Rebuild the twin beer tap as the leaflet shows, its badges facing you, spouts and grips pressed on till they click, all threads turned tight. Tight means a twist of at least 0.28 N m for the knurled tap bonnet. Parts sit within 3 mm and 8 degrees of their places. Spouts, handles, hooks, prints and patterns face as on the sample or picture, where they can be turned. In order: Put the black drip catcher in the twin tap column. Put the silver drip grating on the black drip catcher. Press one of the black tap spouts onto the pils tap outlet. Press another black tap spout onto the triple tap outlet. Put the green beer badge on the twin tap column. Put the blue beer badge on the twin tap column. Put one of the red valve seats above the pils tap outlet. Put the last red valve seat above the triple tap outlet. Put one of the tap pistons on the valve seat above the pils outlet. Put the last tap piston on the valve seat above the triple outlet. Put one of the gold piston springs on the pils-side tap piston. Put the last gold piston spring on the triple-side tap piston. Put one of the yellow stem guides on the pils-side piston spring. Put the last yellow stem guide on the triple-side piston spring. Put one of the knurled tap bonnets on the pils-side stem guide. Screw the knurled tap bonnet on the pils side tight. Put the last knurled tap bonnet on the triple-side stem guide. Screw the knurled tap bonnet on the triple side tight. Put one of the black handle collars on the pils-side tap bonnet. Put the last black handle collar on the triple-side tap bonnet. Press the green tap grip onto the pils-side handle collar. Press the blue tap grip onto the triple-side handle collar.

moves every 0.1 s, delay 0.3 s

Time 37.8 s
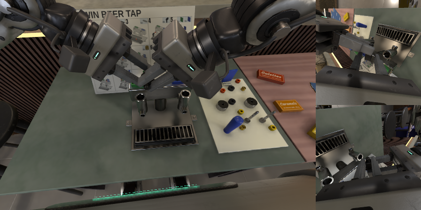C555 R493553301429570511430429493017e597485286 L495553307570571507430571493034e392539281 E494555

hold
hold
hold
hold
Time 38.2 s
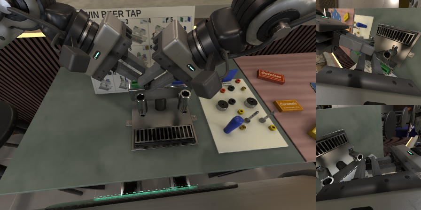C555 R493552301429569511430429493017e597485286 L495553307570571507430571493017e392539281 E494555

R500500500500500500518
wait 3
R502498500
R506494499
R515487500499500499500 L500501500501501501500
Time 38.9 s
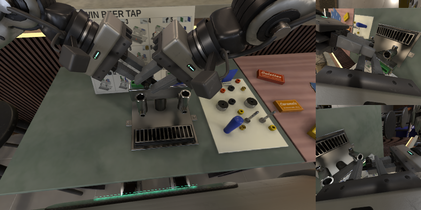C555 R493552301429569511430429493035e597485286 L495553307570571507430571493017e392539281 E494555

R525481501498501499500 L500502499504504502500
R531487510496503497500 L502504497509510504500
R533503524492506495500 L503507494515517507500
R531516536488509492500 L503510493519523510500
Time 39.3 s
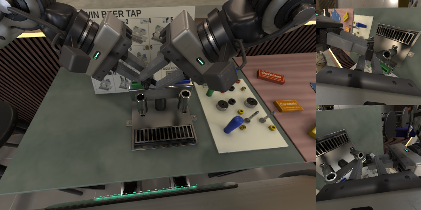C555 R499547301430570511429430495035e606491281 L495553307570571507429570496017e392539281 E494555

R530523540487510491500 L503511493521527511500
R529524540488510491500 L503511492522529511500
R530524540489511491500 L503511491522531512500
R530523541489511491500 L503511491520532512500
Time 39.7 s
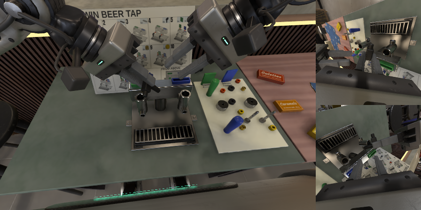C555 R512552314438578507423438513035e612499280 L496557304562578506426556536017e396538285 E494555

R530523541489511490500e490508517 L503511492519532511500
R529523541490512490500e488507518 L503511493518533511500
R529523540491512490500e485503518 L503511492517534511500
R529523540492512490500e484507519 L503511492516534511500
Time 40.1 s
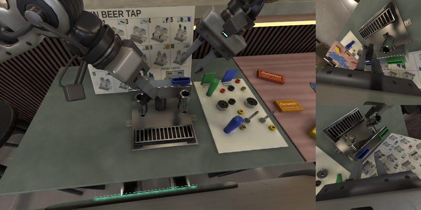C555 R525562331450586502419452535035e609502286 L497562300551586505446527580017e401537289 E494555

R529523540492512490500e483512521 L503511491514535511500
R530523541492513490500 L503510492513536511500
R530523541493513489500 L503510492512536511500
R530523540493513489500 L502511491511536510500
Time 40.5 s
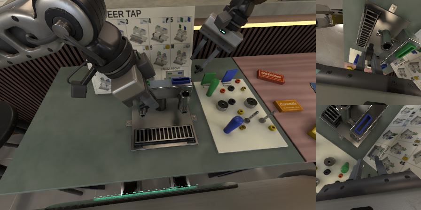C555 R538572348462593497422470555035e602506294 L499567297538592504491500600017e408534294 E494555

R530522541494513489500 L502510492510537510500
R526523538495512490500e466525524 L502510492508536510500
R519525533496511491500e463530523 L503509492506533509500
R511527527497510492500 L503508493504531509500
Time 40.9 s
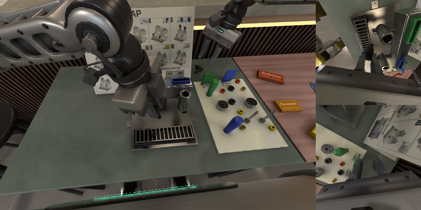C555 R551582365476597492431489571035e590512305 L500571293525597503545486588017e416532298 E494555

R495529517499506494500 L503509493504533509500
R483531506 L503509492503536509500
R482525501 L502509492502535508500
R488516500 L502508493501531507500
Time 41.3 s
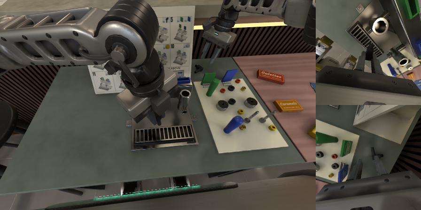C555 R555593376485598489440500580035e575524312 L501575290512599501582489556017e424531301 E494555

R494507500 L501506495500522506500
L501503497500513504500
L501501499500506501500
L500500500500502500500
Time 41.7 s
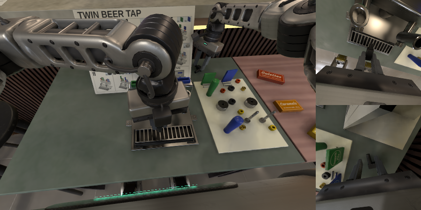C555 R550601376486599490440500580035e571528313 L502578287501600500599499515017e431530303 E494555

hold
hold
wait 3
L495504499500500500491
L489508499500500500491
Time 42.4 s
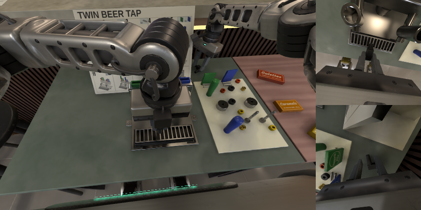C555 R550601376486599490440500580035e571528313 L502578287500600500600500509017e431530303 E494555

L480513498500500500491
L476516498
L478515499
L485510502
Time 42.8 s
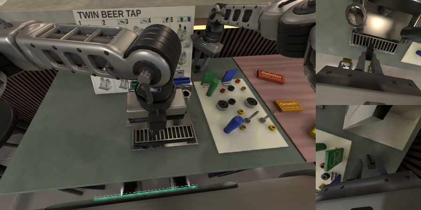C555 R550601376486599490440500580035e571528313 L497582287500600500600500509017e427532302 E494555

L492505506
L496502509
L499500509
L499500508
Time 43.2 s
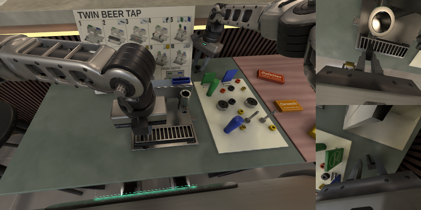C555 R550601376486599490440500580035e571528313 L490586287500600500600500509017e419534299 E494555

L499500507
L500500506
L500500506
hold
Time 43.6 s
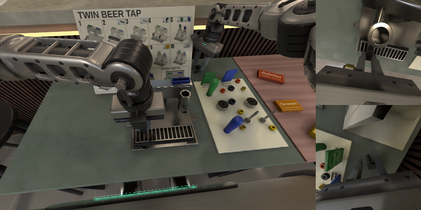C555 R550601376486599490440500580035e571528314 L490586290500600499600500509017e418534299 E494555

hold
hold
L500501503
L499500506
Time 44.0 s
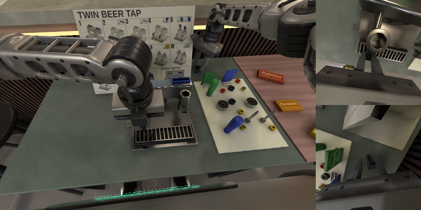C555 R550601376486599490440500580035e571528313 L490586292500600500600500509017e418534299 E494555

L499500509
L499501512
L499501516502499500500
L498501520
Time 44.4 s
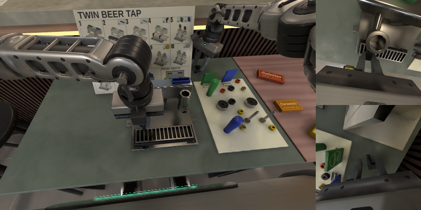C555 R550601376486599490440500580035e571528314 L489586293500600499600500508017e418534299 E494555

L498502523
L498502525
L498502526
hold
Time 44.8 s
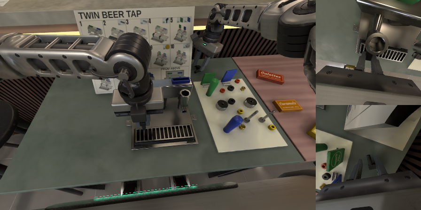C555 R549600377486599490440500580035e571528315 L489586294500600497600500508017e417534299 E494555

hold
L500502503500500500500
hold
hold
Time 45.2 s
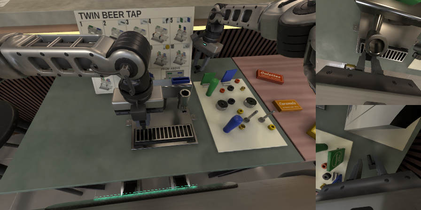C555 R550600377486599490440500580035e571528315 L489586294500600495600500508017e417534300 E494555

hold
hold
L500501503
hold
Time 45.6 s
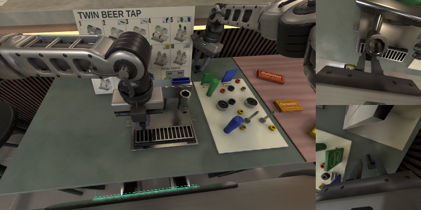C555 R550601376486599490440500580035e571528314 L489586293500600495600500508017e417534299 E494555

L500500501
L500500500
hold
hold
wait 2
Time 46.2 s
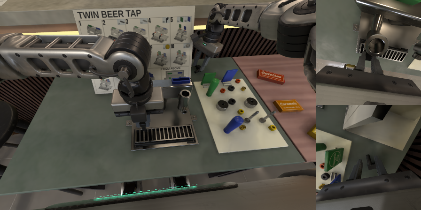C555 R550601376486599490440500580035e571528313 L489586293500600496600500508017e417534298 E494555

hold
L500500501501500500500
L500500502503500500500
L500500501503500500500
L500500499
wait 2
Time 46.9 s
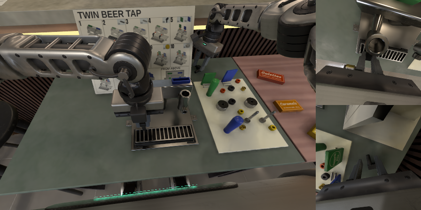C555 R550601376486599490440500580035e571528313 L489586293500600496600500508017e417534298 E494555

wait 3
R500496500 L500500499503500500515
R500493500 L500499499
R500497500 L500494499
R500505500 L500486500501499500500
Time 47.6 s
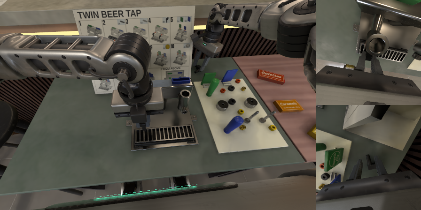C555 R550600376486599490440500580035e571528313 L489586293500600497600500509023e417534298 E494555

R499506500 L500472502500494499500
L500461503500487497500
R500500500 L499464504500475494500
L499474505499465492500
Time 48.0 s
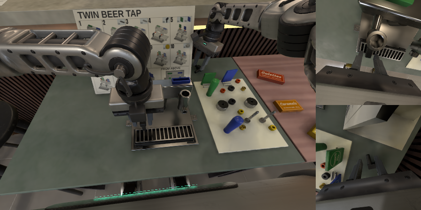C555 R549601376486599490440500580035e571528313 L489580293501600499599499512032e417531299 E494555

L499483507497460490500
L500487507495460490500e482497491
L499489506493460490500e483498490
L499490506493460490500e482501490
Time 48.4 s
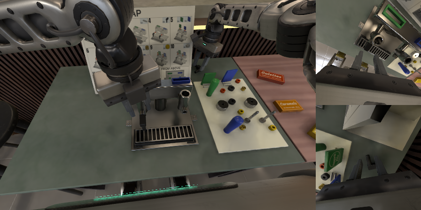C555 R549601376486599490440500580035e571528313 L489567295512599500583490555032e411526296 E494555

Re500499500 L499490506491460490500e482502489
L499489507490461489512
L499489507488461489500
L499488507487462489500
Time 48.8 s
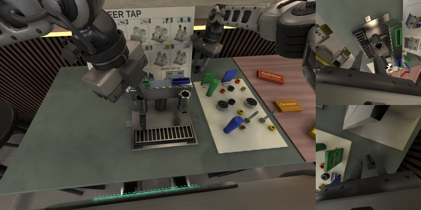C555 R550601376486599490440500580035e571528313 L489563298527596501536489593032e404527292 E494555

L500489507485463489500
L499489506484463489500
L499489506482464489500
L499488506481464489500
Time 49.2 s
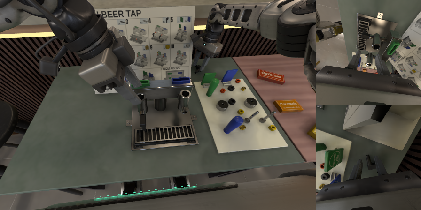C555 R549601376486599490440500580035e571528314 L489558301541591502480507598044e397527287 E494555

L499488507480465489500
L499488507479466489500e487500488
L499489507478467489500e488498488
L499489506477468489500
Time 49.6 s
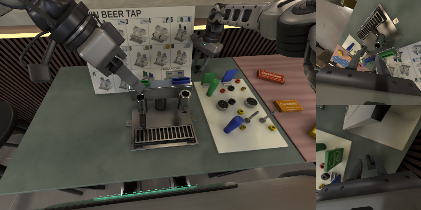C555 R549601376486599490440500580035e571528313 L488553303554584503438537569044e392528282 E494555

L499489505477471489500
L499490505479475490500
L499493504484482492500
L499495503490489495500
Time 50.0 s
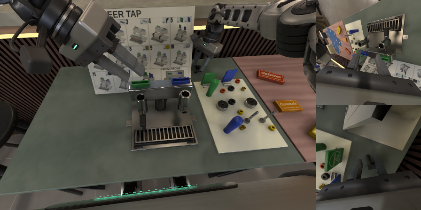C555 R549601376486599490440500580035e571528314 L488548306565575505425564519044e388528278 E494555

L499498502495495498500
L500499501
hold
L500500499500500500500
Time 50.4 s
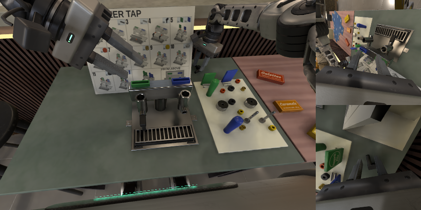C555 R549601376486599490440500580035e571528313 L487546307570571505430571493044e386529275 E494555

hold
L500500500
R500503500
R500507500
R500512500
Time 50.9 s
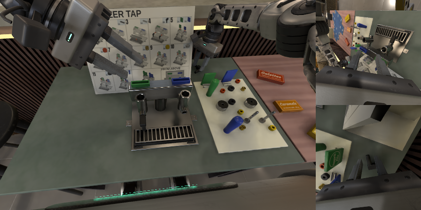C555 R549601376486599490440500580035e571528314 L487546307570571505430571493044e386529275 E494555

R500514501
R500513501
R499509500
R499505500
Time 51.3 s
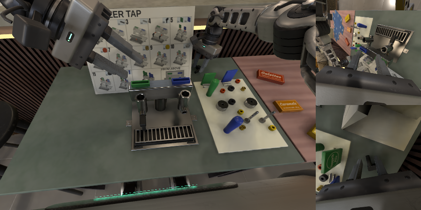C555 R550605376486599490440500580035e569531314 L487546307570571505430571493044e386529275 E494555

R500502500500500500475
hold
hold
hold
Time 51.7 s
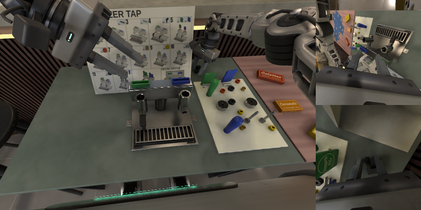C555 R549608376486599490440500580035e568533314 L487546307570571505430571493044e386529275 E494555

R500499500
R500494500500500500497
R501487500
R506475500
R511466500500498500500
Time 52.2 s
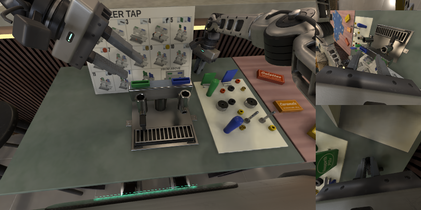C555 R549608376486599490440500580012e568532314 L487546307570571505430571493044e386529275 E494555

R514461492502492502500
R512463481503483505500
R503470470504475508500
R491478463506469509500
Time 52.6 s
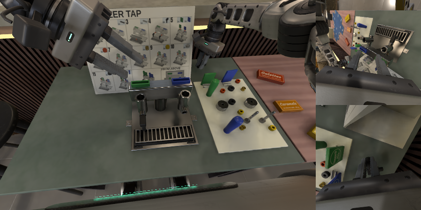C555 R552596376486599490438500578012e576523312 L487546307571571505430571493044e386529275 E494555

R485481459507466510500
R484481456508464510500
R482481456510463511500
R480481457511463511500
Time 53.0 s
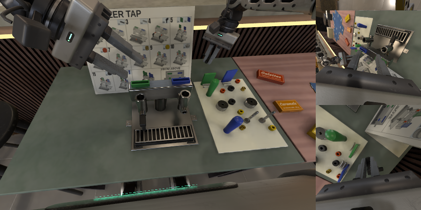C555 R552584363479597491414486549012e594513302 L487546307571571505430571493044e386529275 E494555

R478480459511464510500
R475480461512464510500
R472480463513464510500
R470481465514465510500
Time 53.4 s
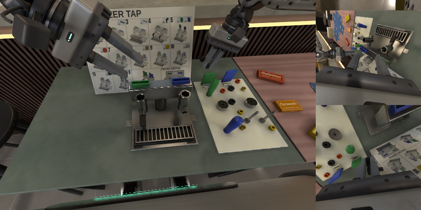C555 R544576345469595492405469495012e607512292 L487546307571571505430571493044e386529275 E494555

R467481467515465510500e504496494
R465480469516466510500e500496498
R462480470517466510500e498498502
R461480472518467510500e494497506
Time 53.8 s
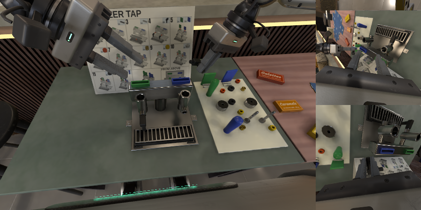C555 R532567329460591493427463443012e611512288 L487546307571571505430571493044e386529275 E494555

R460480473519467509500
R459481474520468509500
R461489476517473508500
R464499481514479507500
